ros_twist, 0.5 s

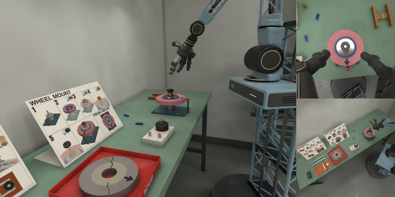R 466 -238 285, 42 -26 -87, -56 -82 -3, 75, tips 0 -50 176, 30 124 157, 0 48 178, -30 125 157. Camera 636 943 439, 2 -96 -27, -100 0 -6

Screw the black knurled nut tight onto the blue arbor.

finished: true
